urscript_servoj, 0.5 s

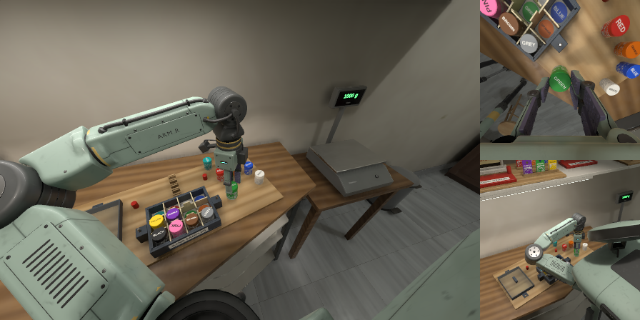R joints -40 109 68 122 -117 -97 45, 550 -164 976, 0 -1 -100, 73 -68 1, 37. Torso joints 614. Base. Camera 232 -38 1354, 69 -34 -64, -44 -90 0
servoj([-0.6984, 1.8939, 1.1890, 2.1367, -2.0490, -1.6887, 0.7837])
rq_move(176)
set_torso([0.614])
set_base([0.000, 0.000, 0.0000])

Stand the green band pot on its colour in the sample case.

servoj([-0.9765, 1.8165, 1.1441, 2.1544, -2.0196, -1.7679, 1.0389])
rq_move(184)
set_torso([0.616])
set_base([0.000, 0.000, -0.0001])
